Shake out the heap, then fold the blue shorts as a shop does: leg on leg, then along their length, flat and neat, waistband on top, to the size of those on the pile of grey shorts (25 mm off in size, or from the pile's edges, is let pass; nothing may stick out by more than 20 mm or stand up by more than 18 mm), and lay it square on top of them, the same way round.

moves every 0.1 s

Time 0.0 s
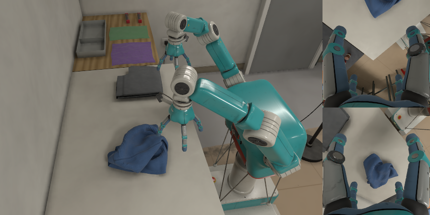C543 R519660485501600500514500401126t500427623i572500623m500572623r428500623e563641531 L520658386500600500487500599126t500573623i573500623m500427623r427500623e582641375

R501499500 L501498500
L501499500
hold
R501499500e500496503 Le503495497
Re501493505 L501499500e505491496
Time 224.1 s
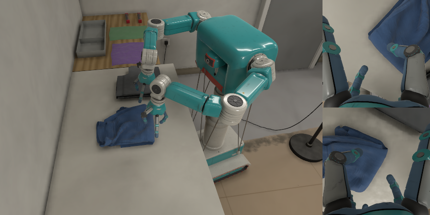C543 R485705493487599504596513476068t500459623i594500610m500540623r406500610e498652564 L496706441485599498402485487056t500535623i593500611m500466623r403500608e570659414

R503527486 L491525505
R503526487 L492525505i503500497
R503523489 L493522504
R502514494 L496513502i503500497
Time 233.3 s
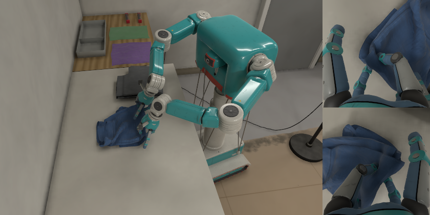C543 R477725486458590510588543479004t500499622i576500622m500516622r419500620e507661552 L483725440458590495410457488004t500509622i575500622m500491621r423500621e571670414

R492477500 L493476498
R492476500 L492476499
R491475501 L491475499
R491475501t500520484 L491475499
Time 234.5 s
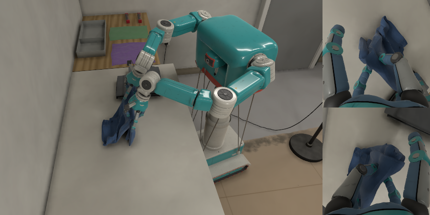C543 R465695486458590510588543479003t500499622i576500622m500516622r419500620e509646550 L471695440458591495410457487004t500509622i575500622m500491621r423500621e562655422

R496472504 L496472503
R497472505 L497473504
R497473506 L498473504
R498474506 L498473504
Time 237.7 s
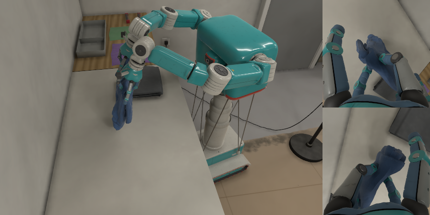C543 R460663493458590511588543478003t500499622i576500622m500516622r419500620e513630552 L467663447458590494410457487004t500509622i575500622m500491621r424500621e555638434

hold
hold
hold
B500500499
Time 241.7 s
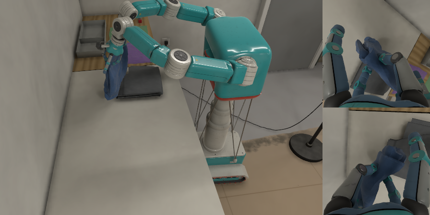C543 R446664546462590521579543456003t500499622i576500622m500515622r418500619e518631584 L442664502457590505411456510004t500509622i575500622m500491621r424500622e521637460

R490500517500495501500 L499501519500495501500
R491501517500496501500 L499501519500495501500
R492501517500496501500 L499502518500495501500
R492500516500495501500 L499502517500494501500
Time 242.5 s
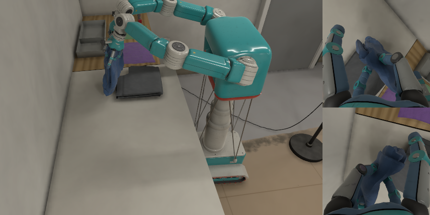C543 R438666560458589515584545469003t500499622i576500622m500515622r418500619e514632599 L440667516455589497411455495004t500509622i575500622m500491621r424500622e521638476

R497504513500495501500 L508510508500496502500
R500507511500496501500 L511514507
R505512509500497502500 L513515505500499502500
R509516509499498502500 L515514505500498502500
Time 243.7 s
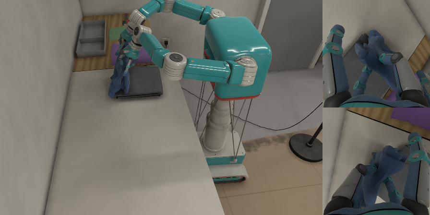C543 R449685571451586511583550475003t500499622i576500622m500516622r417500619e514639627 L456686525449586494415449490004t500509622i575500622m500491621r424500621e519646466

R517514508500500501500 L516513504
R516513507 L516513503499501501500
R516514506500500501500 L516514502499501501500
R516514505 L516514501
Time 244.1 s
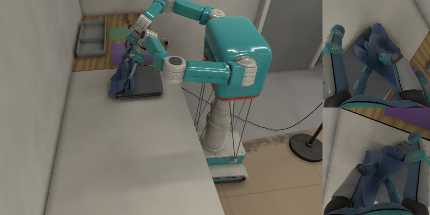C543 R456691573450586510582551476003t500499622i576500622m500516622r417500619e515641633 L462692527448585495415447491004t500509622i575500622m500491621r424500621e519649464

R515514504500501501500 L516513500500500501500
R515514503500501502500 L516513500
R515513504 L515513500499500501500
R516513504 L515513501
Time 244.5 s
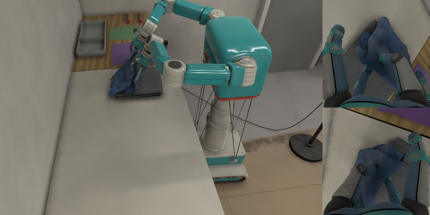C543 R463698574448585510581553475003t500499622i576500622m500516622r417500619e516643636 L468698528446584495416446491004t500509622i575500622m500491621r423500621e519652462

R515513504501501501500 L515513501499500501500
R514513504 L515513500
R514513503500500501500 L514512500499500501500
R514513504500500502500 L514512500
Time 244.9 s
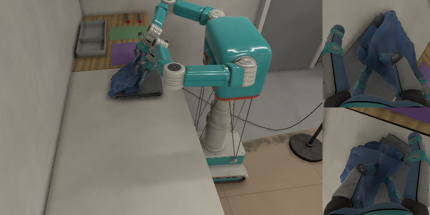C543 R469704575447584510581554475003t500499622i576500622m500515622r417500619e517646639 L474704529445583495417445491004t500509622i575500622m500491621r423500621e519655462

R514512504 L514512500499500501500
R514512503500501501500 L514512500499500501500
R513512503500501501500 L513511500499500501500
R513512503501501502500 L513511500499500501500
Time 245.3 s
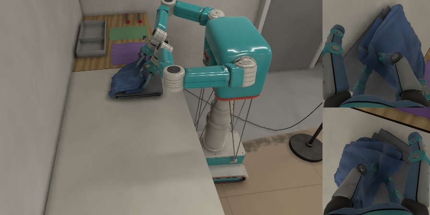C543 R475710576446583509580555475003t500499622i576500622m500515622r417500619e517649640 L480710530444583494418444491004t500509622i575500622m500491621r423500621e519658462

R513511503 L512511500499500501500
R512511503500500501500 L512510499499500501500
R511510503500500501500 L512510500
R511509503500501502500e500504501 L511509500499500501500
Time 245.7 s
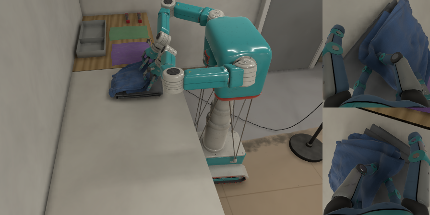C543 R480715576444582509579556475004t500499622i576500622m500516622r417500619e517652641 L485714530443582494419442491004t500509622i575500622m500491621r423500621e519661462

R507505502 L507505499
hold
R500499501501500500500
hold
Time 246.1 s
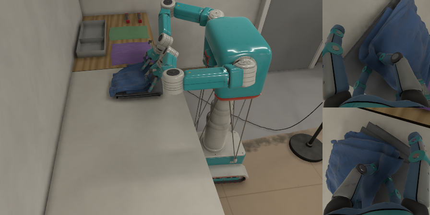C543 R481716576443582509578557475003t500499622i576500622m500515622r417500619e517653641 L486716530442581494419442491004t500509622i575500622m500491621r423500621e519662462

hold
R503501502 L504502499
R505504502 L506505499
R507505502500501501500 L508506499499501501500
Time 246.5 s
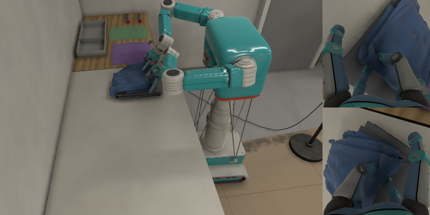C543 R482718577443582509578557475003t500499622i576500622m500516622r417500619e517654641 L487717530442581494419442491004t500509622i575500622m500491621r423500621e519663462

R508505501 L508506499
R508506501501500501500 L509506499500500501500
R509506502501500501500 L510507499
R510505503 L511506499499500501500
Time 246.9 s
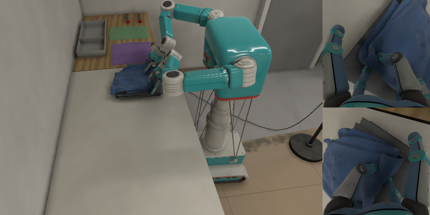C543 R486720577442581509577558475004t500499622i576500622m500516622r417500619e517656641 L491720530441580495420440491004t500509622i575500622m500491621r423500621e519665462

R510504503 L511505499
R510503502 L511505500
R510503502 L511505500
R510502503 L511504500
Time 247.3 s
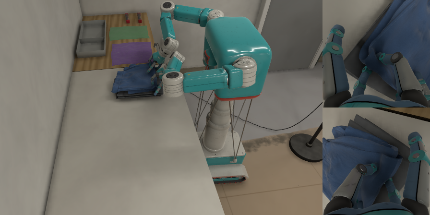C543 R490722577442581509577558475004t500499622i576500622m500516622r417500619e517657641 L495723531440580494421439491005t500509622i575500622m500491621r423500621e519667463

R509502503 L510503499
R506501502
Rt500520485
hold
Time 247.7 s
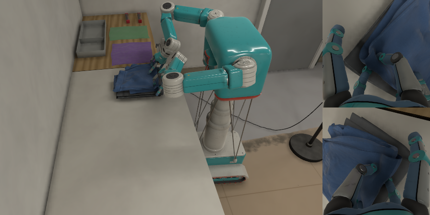C543 R492723577442581509577558475004t500499622i576500622m500516622r417500619e517658641 L497723531440579494421439491005t500509622i575500622m500491621r423500621e519668464

hold
L502500499
hold
hold
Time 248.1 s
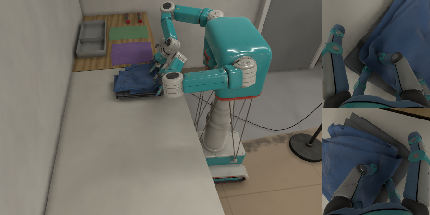C543 R492723577442581509577558475004t500499622i576500622m500516622r417500619e517658641 L497723531440580494421439491005t500509622i575500622m500491621r423500621e519668464

hold
hold
hold
hold
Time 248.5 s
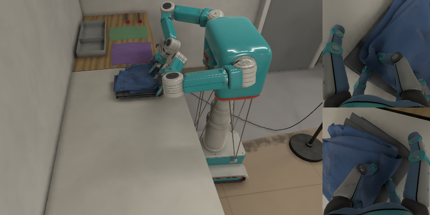C543 R492723577442581509577558475004t500499622i576500622m500516622r417500619e517658641 L497723531440580494421439491005t500509622i575500622m500491621r423500621e519668464

hold
hold
hold
hold
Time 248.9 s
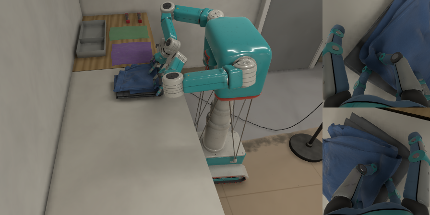C543 R492723577442581509577558475004t500499622i576500622m500516622r417500619e517658641 L497723531440580494421439491005t500509622i575500622m500491621r423500621e519668464

hold
R503499501 L503500499
R504498501 L505500498
R505498502 L506499498
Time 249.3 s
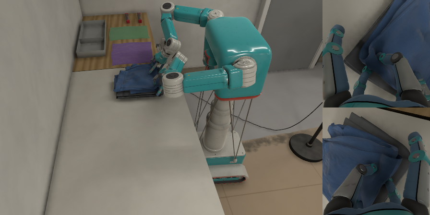C543 R493723577442581509577558475004t500499622i576500622m500516622r417500619e517658641 L498723531440580494421439491005t500509622i575500622m500491621r423500621e519668464

R505498502 L505499499
R504499502
hold
hold
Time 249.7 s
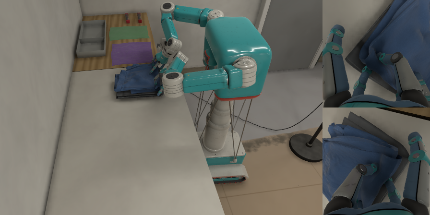C543 R494723577442581509577558475004t500499622i576500622m500516622r417500619e517659641 L499723531440580494421439491004t500509622i575500622m500491621r423500621e519668464

hold
hold
R500499501t500519485m500471480r498500498 Lt500482487i501500500m500526480
Rt500511491i506500497m500477487r496500497 Lt500487492i507500497m500519488r495500498
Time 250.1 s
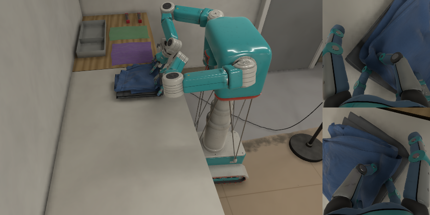C543 R494723577442581509577558475004t500499622i576500622m500516622r417500619e517659641 L499723531440580494421440491005t500509622i575500622m500491621r423500621e519668464

Rt500497498i514500492m500488496r490500493 Lt500497498i514500492m500506497r488500493
Rt500489501i514500491m500497500r490500493 Lt500504501i515500490m500497501r485500490
Rt500489501i511500493m500498501 Lt500504501i515500490m500496501r484500489
Rt500491501i510500492r496500497 Lt500504501m500497501r486500489
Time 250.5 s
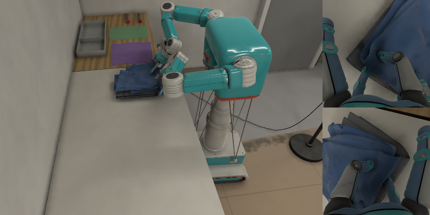C543 R494723578442581509577558475012t500489623i589500614m500515623r409500614e517659641 L499723531440580494421440491012t500512623i590500613m500487623r410500613e519668464

Rt500494501m500498500r497500497 L501499499m500498501r489500490
Rt500498500r497500497
Rt500501500r497500497 Li501500499r501500500
Rt500502500 Li501500499m500501500r502500502
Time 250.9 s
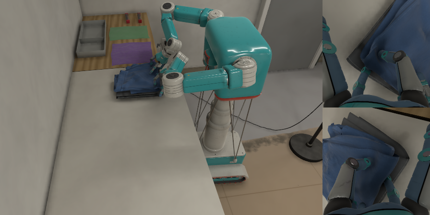C543 R494723578442581510577558475016t500485623i595500609m500514624r409500613e517659641 L499724530440580494421440491016t500515623i595500609m500486624r402500607e519668464

Rt500502500m500498499
Lt500499500
hold
L501499500
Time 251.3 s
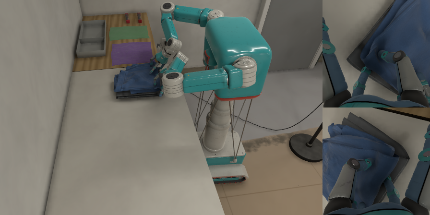C543 R494723578442581510577558475014t500486623i596500609m500513623r409500613e517659641 L499724531440580494421440491015t500514623i596500608m500486624r404500609e519668464

Lt500499500
R501499500
hold
Lt500499499m500500499
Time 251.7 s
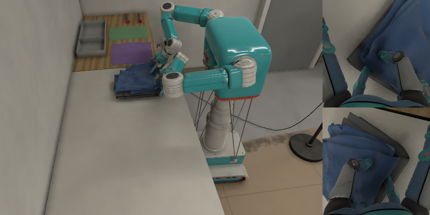C543 R494723578442581510577558475014t500486623i596500609m500513623r409500613e517659641 L499724531440580494421440491014t500514624i596500608m500486624r404500609e519668464

Rt500499500m500499499
R501498500501500496500t500491500m500509500e500495500 L501498500500500495500t500508499m500491499
R502498499502499488500t500483500m500520499e500491498 L502497500501500487500t500519499m500480499
R502498499502499484500t500476500m500531498 L503496500502500483500t500530498m500472499
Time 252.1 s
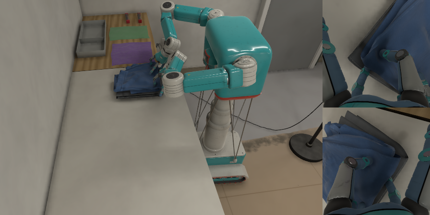C543 R494723577448585511582553476028t500479623i596500609m500520623r409500613e517657641 L499723531447585494416447491028t500521623i596500608m500480623r404500609e519667463

R503499500500500484500t500480500m500524500 L503497500502500482500t500523500m500477500
R503498500498500487500m500514501 L502496501502500483500t500512500m500482500
R503498500498500490500m500504501 L503496501502500486500t500502501m500489500
R504498499498500492500 L503497500502500491500m500498501
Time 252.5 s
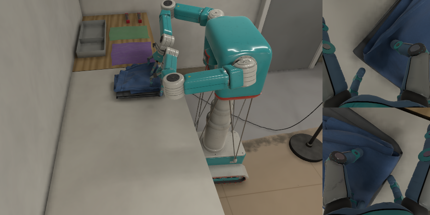C543 R496723577466594509590535476070t500459623i596500609m500542623r409500613e518655642 L501723531470595497405469490073t500543623i596500608m500456623r404500609e519668461

R504498499498500493500 L503498500501500495500m500502501
R504499499498500493500 L504498500500500497500
R503499499498500494500 L504498501500500497500
R503499500499500495500 L504498501500500497500m500501500
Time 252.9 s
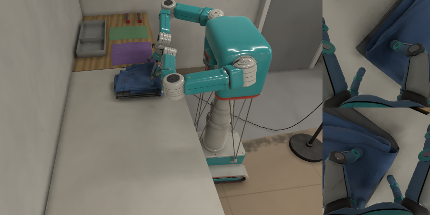C543 R497723577476597506594525475070t500459623i596500609m500542623r409500613e518655643 L502723531476597497404476490071t500542623i596500608m500458623r404500609e519668460

R504499500499500497500 L504499500500500497500
R504499500499500498500 L504499500500500498500
R504498499499500498500 L503499500500500498500
R503498499500500497500 L504498501501500498500
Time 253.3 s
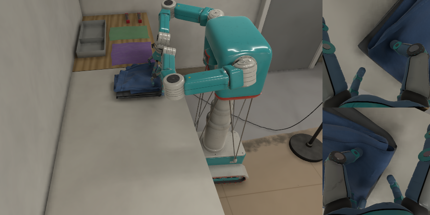C543 R499723576480598505594521474070t500459623i596500609m500542623r409500613e518655644 L503723531480598498403479490071t500542623i596500608m500458623r404500609e520668460

R503498499500500498500 L504498500501500498500
R504498499499500498500 L504499500500500498500
R504499499 L504499500500500498500
R504499500500500499500 L504498501500500498500
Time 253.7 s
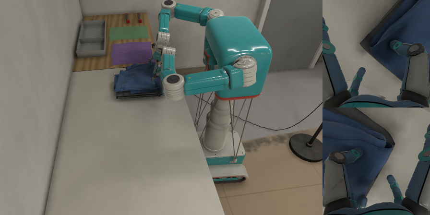C543 R500723576483598504595517474070t500459623i596500609m500542623r409500613e518656644 L505723531483598498402483490071t500542623i596500608m500458623r404500609e520669460

R504499499500500498500 L503498500
L503498501500500499500
R502499500
L501499500
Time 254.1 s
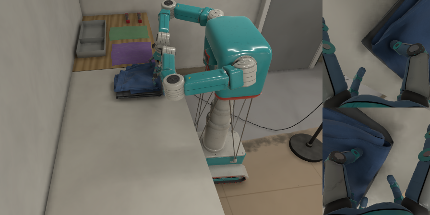C543 R501723576485599504595516474070t500459623i596500609m500542623r409500613e518656644 L506722531485599498402484490071t500542623i596500608m500458623r404500609e520669460

hold
hold
R501497500t500499500m500501500 L501497500t500501500m500499500
R501489500t500491500m500509500e500491500 L501489500t500509500m500491500
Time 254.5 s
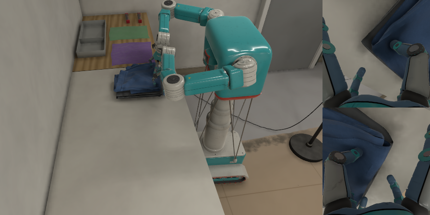C543 R501723576485599504595515474070t500458623i596500609m500542623r409500613e518656644 L506722531485599498402484490071t500542623i596500608m500458623r404500609e520669460

R501479501t500483500m500517500 L501480499t500518500m500482500
R501474502t500477500m500524500 L502474498t500524500m500476500
R501472502t500477500m500524500 L501471498t500520500m500477499
R499472504498497502500t500484499 L501473496501501502500t500512500
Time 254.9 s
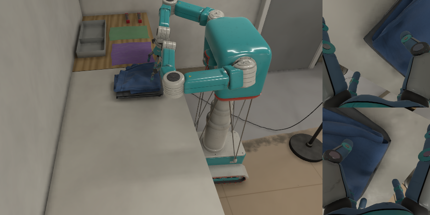C543 R501713577485599504595516474117t500435624i596500609m500565624r409500613e519649645 L506713531484599498402484489117t500566624i596500608m500435624r404500609e519664460

R496473507497493503500m500508499 L500473492503503504500t500506500m500492499
R494473510496490505500 L500473488504504505500t500504500
R493473512496489506500 L500473486504504506500
R492473514496489506500 L499473484504504507500
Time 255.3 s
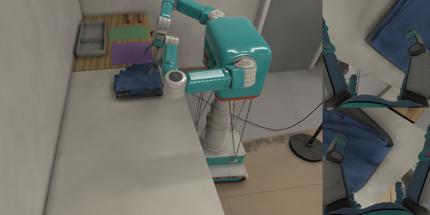C543 R498702580478598496597521486126t500427623i596500609m500573623r409500613e525644653 L505702526477597504403478493126t500573623i596500608m500427623r404500609e520659452

R491474515495489506500 L498473483504504507500
R489475515495489506500 L498474482505505507500
R488476516496489506500e521491521 L499476482505505507500
R489477517496489505500 L499478481504504506500
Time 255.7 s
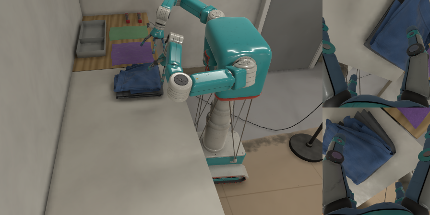C543 R493692587471595486596529500126t500427623i596500609m500573623r409500613e534640662 L504691519468594513405468498126t500573623i596500608m500427623r404500609e524654441

R489478517496490505500 L498478481504503506500
R489481516496491505500 L498480482504503506500
R490483514497492504500 L498482483503503505500
R494489509498495503500 L499489489501502503500
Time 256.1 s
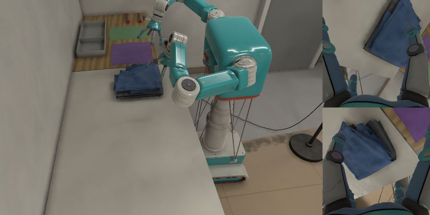C543 R488684593467591476592536511126t500427623i596500609m500573623r409500613e542639668 L503683511461590520408460500126t500573623i596500608m500427623r404500609e529651431

hold
hold
hold
hold
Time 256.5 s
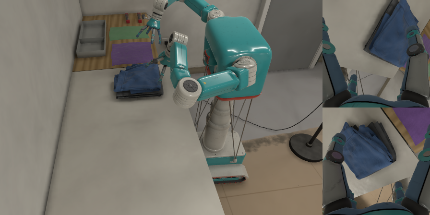C543 R487683594466591475592537513126t500427623i596500609m500573623r409500613e543639669 L503682510460589520409459501126t500573623i596500608m500427623r404500609e530651430

hold
R494501498t500509500m500492500r495500495 L493501504t500491500m500509500
R486503496499499499500t500513500m500488500 L485503507t500487500m500513500
R482505495t500512500m500489500 L480505508499500500500m500512500
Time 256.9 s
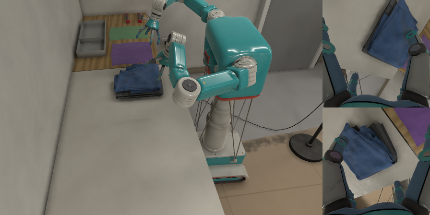C543 R484684593467591474592537513118t500435623i596500609m500566624r408500612e541640668 L499683512460589520409459501117t500565624i596500608m500435624r404500609e528652431

R481505496498500499500t500509500m500489500 L478505509498499500500t500492499m500511499
R480505495498500500500t500507500m500489500 L478504509498499500500t500494500m500511500
R479506495498499500500t500506500m500489500 L477505510498499500500t500495500m500512500
R478506495498499499500t500505500m500489500 L476505510498499501500t500494500m500512500
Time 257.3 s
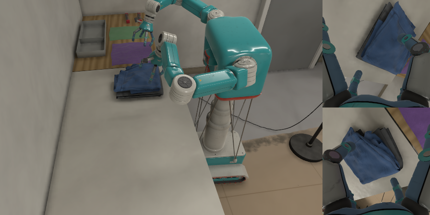C543 R475687591468591472592536513095t500445623i596500609m500553624r408500612e535643664 L489685515460590517409460501095t500556624i596500608m500448623r404500609e525653438

R479505495t500506500m500489500 L476505510t500493500m500505500
R480505495499499500500t500507500m500489500 L477504510499499500500t500492500m500505500
R481504495498499500500t500508500m500489500 L479504509498499500500t500492500m500503500
R482504496t500508500m500488500 L480504508t500502500m500502500
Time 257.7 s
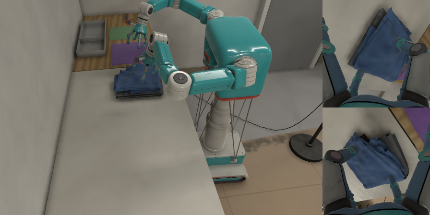C543 R466690589470590469593535513075t500453623i596500609m500540624r408500612e530646660 L479688519460591514408460501079t500547623i596500608m500455623r404500609e522654445

R485503496499500500500t500507500m500488500 L483503507499500501500t500497500i498500502m500512499r501500500
R491502497t500511500m500492500 L490501504t500500499i501500500m500501500r499500499
Rt500512500m500494500 Lt500496499
Rt500512500m500496500 Lt500496500r498500498
